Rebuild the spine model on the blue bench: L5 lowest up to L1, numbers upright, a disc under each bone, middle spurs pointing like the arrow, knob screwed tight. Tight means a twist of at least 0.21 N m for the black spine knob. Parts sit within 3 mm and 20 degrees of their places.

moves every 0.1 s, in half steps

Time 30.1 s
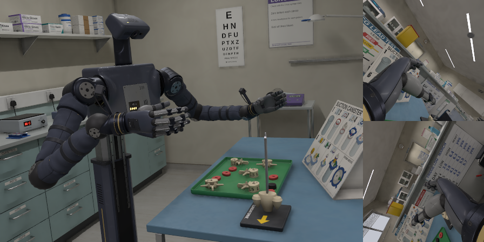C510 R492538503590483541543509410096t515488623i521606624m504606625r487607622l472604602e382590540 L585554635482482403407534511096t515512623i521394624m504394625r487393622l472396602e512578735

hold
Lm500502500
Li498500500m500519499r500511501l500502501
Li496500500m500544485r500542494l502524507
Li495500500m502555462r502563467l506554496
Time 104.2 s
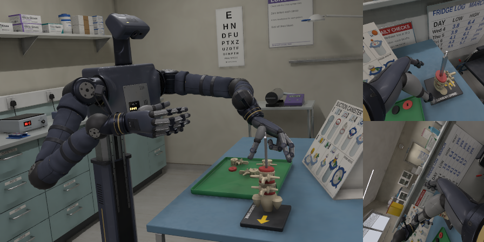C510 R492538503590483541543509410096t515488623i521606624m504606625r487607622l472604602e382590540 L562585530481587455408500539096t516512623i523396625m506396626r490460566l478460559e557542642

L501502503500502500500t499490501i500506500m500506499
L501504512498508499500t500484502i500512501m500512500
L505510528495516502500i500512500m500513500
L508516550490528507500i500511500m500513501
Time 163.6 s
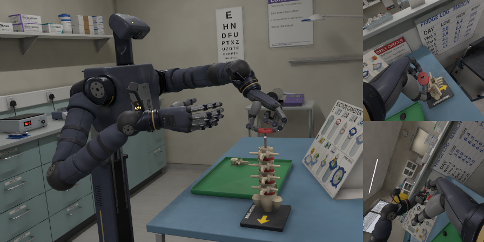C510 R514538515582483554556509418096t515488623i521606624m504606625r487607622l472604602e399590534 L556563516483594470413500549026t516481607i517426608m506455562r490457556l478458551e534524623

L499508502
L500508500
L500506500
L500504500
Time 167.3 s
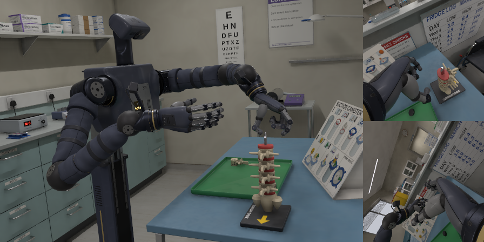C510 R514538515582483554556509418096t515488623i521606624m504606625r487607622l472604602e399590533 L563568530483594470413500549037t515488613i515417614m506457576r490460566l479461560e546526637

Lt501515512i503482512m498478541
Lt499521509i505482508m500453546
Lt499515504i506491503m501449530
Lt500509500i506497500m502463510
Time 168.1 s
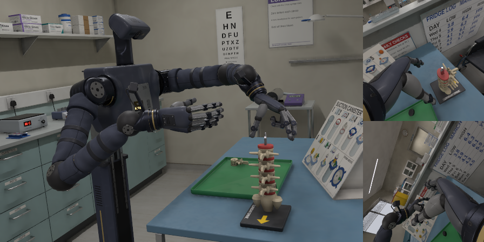C510 R514538515582483554556509418096t515488623i521606624m504606625r487607622l472604602e399590533 L563568529483594470413500549096t516512623i524394624m506394625r490460566l479461560e546526637

L491508509495496502500t499483501i500516501m500512500
L481516518489492504500t500484501i500514501m500512500
L466528531480486511500t500487500i500512500m500512500
L453540545469480515500i500511500m500512500
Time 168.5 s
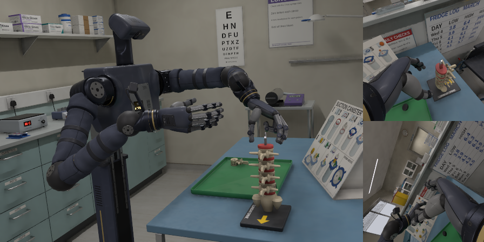C510 R514538514582483554556509418096t515488623i521606624m504606625r487607622l472604602e399590533 L558572534481589458409500541066t515493624i524414625m506411625r490460566l479461560e550529644

L440554556462476516500t500493500i500505500m500512500
L431558561460474515500t500495500i500504500m500505500e523574572
L426560561461472513500t500499500i500501500m500500499e509582557
L424558558465472510500t500495500i500504500m500501500r500500499l500500499e497588540
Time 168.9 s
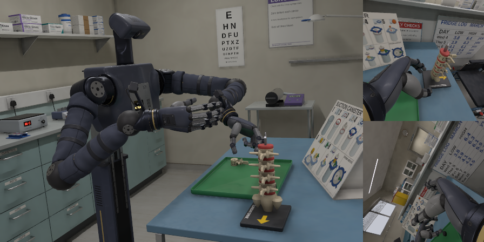C510 R514538515582483554556509418096t515488623i521606624m504606625r487607622l472604602e398590534 L544584546485571432402500522054t515488624i524419625m506418625r490460566l479461560e555543658

L424558556475474506500t500499500i500501500m500501500r500500501l500501500e486584520
L428556553488474503500t500494500i500503500m500504500r500500499l500500499e480570500
L429554549502472501500t500501500i500499500m500501500r500500501l500500501e475556478
L429552549513472501500e470548460
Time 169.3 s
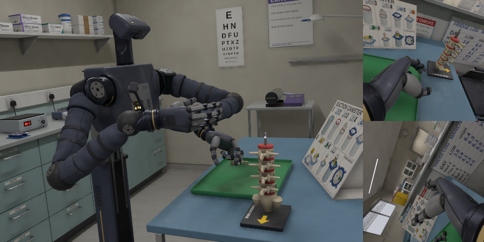C510 R514538515582483554556509418096t515488623i521606624m504606625r487607622l472604602e398590533 L531594556496566425400499505048t515484624i524421625m506420625r490460566l478461559e551559660

L428550547520474500500i500499500e465542451
L434550545522476501500e458548452
L443544540522478501500e453560463
L453536531519482502500e456554471
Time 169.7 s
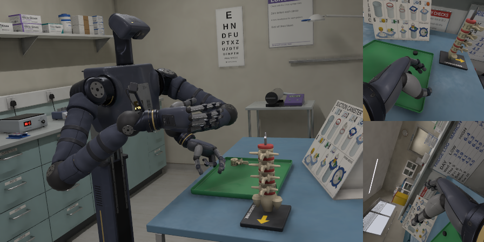C510 R514538514582483554556509418096t515488623i521606624m504606625r487607622l472604602e398590534 L516605567509576436401499485051t515486624i524420625m506420625r490460566l478461560e543570651

L469524521513488501500
L482514511506492501500
hold
hold
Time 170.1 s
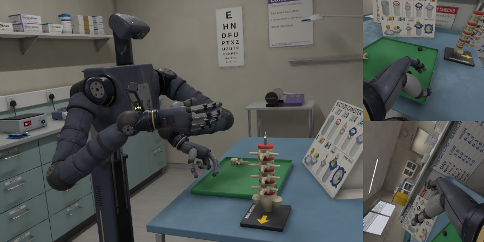C510 R514538515582483554556509418096t515488623i521606624m504606625r487607622l472604602e398590534 L513608569512579439402500480052t515486624i524420625m506420625r490460566l478461560e539575649

hold
hold
B500500505
B500500514
B500500527
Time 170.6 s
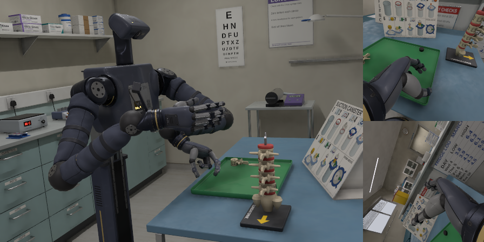C510 R517538517581483556558509419096t515488623i521606624m504606625r487607622l472604602e400590533 L514608571513579440402500478052t515486624i524420625m506420625r490460566l478461560e539575650

R503500503 L503500503 B500500539
R505500504 B500500549
B500500558
B500500565
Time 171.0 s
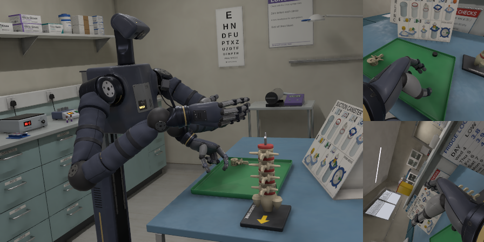C510 R536538532571483568570509429096t515488623i521606624m504606625r487607622l472604602e416590530 L525608586522579443407500463052t515486624i524420625m506420625r490460566l478461560e537575665

L499500502 B500500571
R501498503 B500500576
L501500503 B500500579
B500500579
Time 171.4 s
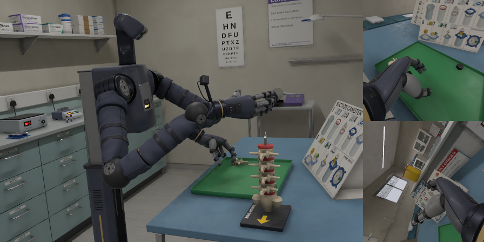C510 R560538559554483582584509447096t515488623i521606624m504606625r487607622l472604602e443590530 L537608609535579449418500443052t515486624i524420625m506420625r490460566l478461560e530575689

B500500577
B500500574
B500500569
B500500562
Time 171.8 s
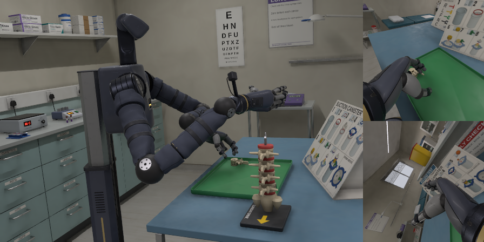C510 R575538589535483592594509466096t515488623i521606624m504606625r487607622l472604602e468590536 L542608633545579458432499427052t515486624i524420625m506420625r490460566l478461560e518575710

B500500553
R499500497 L499500497 B500500543
B500500533
B500500521
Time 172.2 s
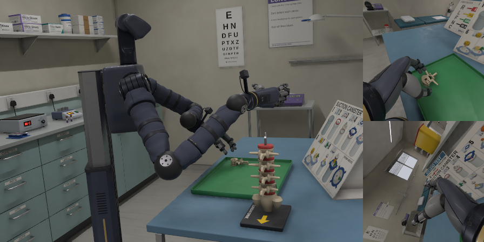C510 R581538607524483596597509478096t515488623i521606624m504606625r487607622l472604602e483590542 L543608646550579463441499419052t515486624i524420625m506420625r490460566l478461560e509575721

R499500497 B500500509
R498500495 L499500497
hold
hold
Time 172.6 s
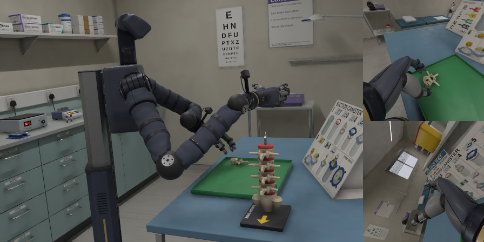C510 R581538607523483596597509478096t515488623i521606624m504606625r487607622l472604602e484590542 L543608647550579464442500419052t515486624i524420625m506420625r490460566l478461560e508575722

hold
hold
L508508501
L514518502
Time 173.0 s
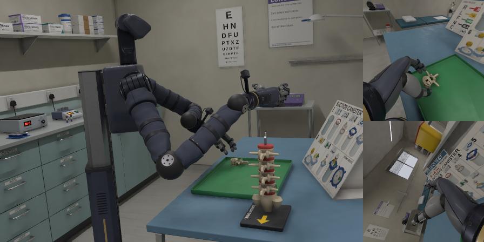C510 R581538607523483596597509478096t515488623i521606624m504606625r487607622l472604602e484590542 L544609647550579464442500419052t515486624i524420625m506420625r490460566l478461560e508575722

L519532502500498500500e488518503
L518542504e476534500
L512542503e470540499
L505536502t500496500i500504500m500504500e470538499
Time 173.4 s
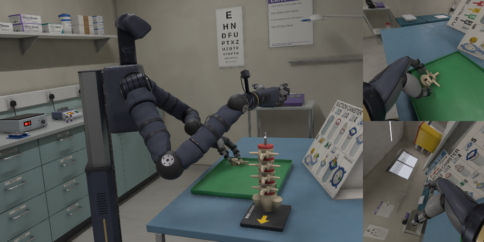C510 R581538607523483596597509478096t515488623i521606624m504606625r487607622l472604602e484590542 L547617647550579464442499418051t515486624i524420625m506420625r490460566l478461560e503581722

L499524502t500488500i500512500m500512500e480524500
L500512500t500488500i500512500e492510499
Lt500489500i500507500m500510500
Lt500498499i500502499m500501499l501500499
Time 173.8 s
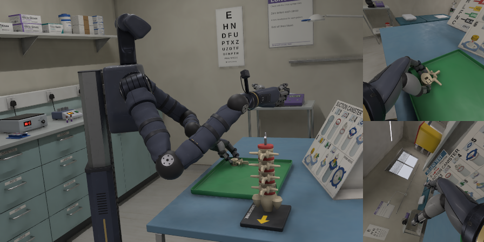C510 R581538607523483596597509478096t515488623i521606624m504606625r487607622l472604602e484590542 L547619647550579464442500418035t515479625i524429626m506429626r490460566l478461560e501584722

Lt501487497i499506498m500505498r500500497l501500498
Lt502478494i498511497m500509496l501500497
Lt502475493i498512497m500511496r500500497
Lt502475493i498514497m499512496r500500497l501500497
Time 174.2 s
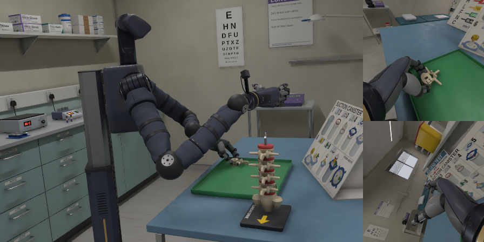C510 R581538607523483596597509478096t515488623i521606624m504606625r487607622l472604602e484590542 L547620647550579464442499418033t515477624i524430625m506430625r490460563l479461557e501584722

Lr500500497
Lr500500497l500500498
L499498502t502475493m500511497r500500497l500500498
L499492502
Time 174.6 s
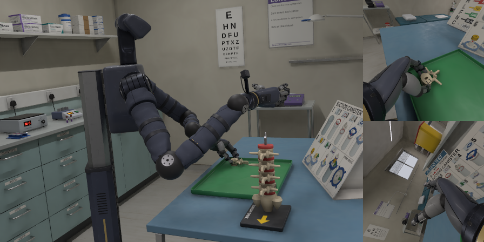C510 R581538607523483596597509478096t515488623i521606624m504606625r487607622l472604602e484590542 L547619647550579464442500418033t515478624i523430625m506430625r490460560l479461554e501584722

L500482500r500499497l500499498
L500466500501500498500
L500452504499500497500
L506444520497502497500r499499499l500499498e510478526
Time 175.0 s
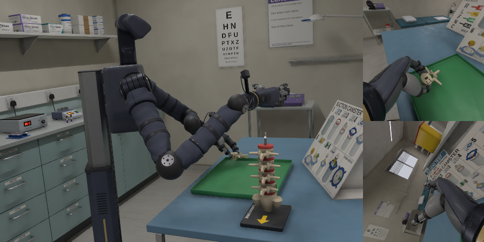C510 R581538607523483596597509478096t515488623i521606624m504606625r487607622l472604602e484590542 L547613648551578464442500418033t515478624i523430625m506430625r490459558l479460553e502582723

L514440542494504493500e507468552
L521438564493506490500e496464577
L527438582493506490500t501475492r500499499l500499500e484460594
L530440590494508493500e476452601
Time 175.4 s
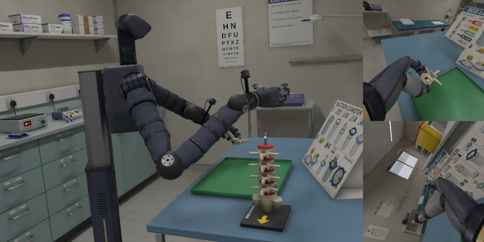C510 R581538607523483596597509478096t515488623i521606624m504606625r487607622l472604602e484590542 L552598662554573458439500421032t515478624i523430625m506430625r490458556l478458551e501575738

L533438592496508494500e468446604
L533436592497508497500e461444596
L533436592499508497500e455442590
L531438591501508498500e452440582
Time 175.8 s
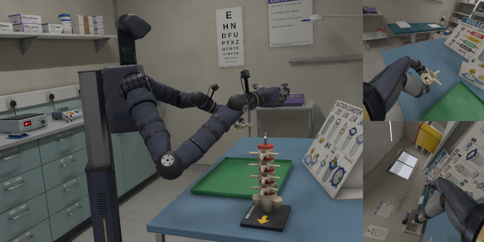C510 R581538607523483596597509478096t515488623i521606624m504606625r487607622l472604602e484590542 L560585682553571454434500425032t514477624i523430626m506430625r490458556l478458551e494563758

L531438591500508500500e446442576
L533436592500508500500e444442567
L532436594500508500500
L533438592500508500500
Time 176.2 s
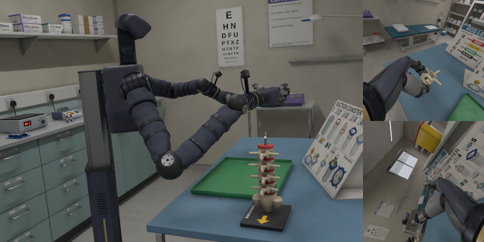C510 R581538607523483596597509478096t515488623i521606624m504606625r487607622l472604602e484590542 L566573699550571451430500429032t514477624i523430626m506430625r490458556l478458551e482550773

L533438592500508500500
L533442592500508500500
L532448594500508500500
L533460596502508501500e465468519
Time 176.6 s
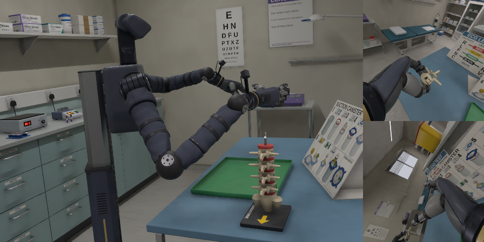C510 R581538607523483596597509478096t515488623i521606624m504606625r487607622l472604602e484590542 L573561719547571448426499433032t514477624i523430626m506430625r490458556l478458551e472542779

L535470597505508502500
L536478595506508505500
L534482594508508506500t503475493r500499499
L533484592510508507500
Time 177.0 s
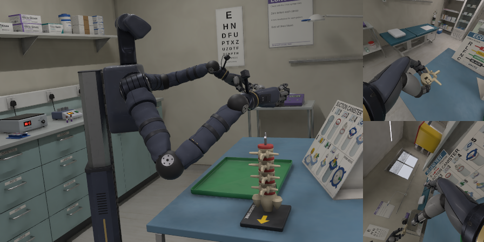C510 R581538607523483596597509478096t515488623i521606624m504606625r487607622l472604602e484590542 L581555742540576448421500439032t514477624i523430626m506430625r490457556l478458551e469538781

L530484584508508506500
L524488563506506505500
L516492542
L508496521503502499500
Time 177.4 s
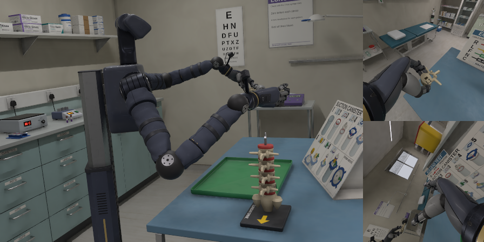C510 R581538607523483596597509478096t515488623i521606624m504606625r487607622l472604602e484590542 L586553754536579450419499442032t514477624i523430626m506430625r490457556l478458551e472537780

hold
hold
hold
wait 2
L498502499
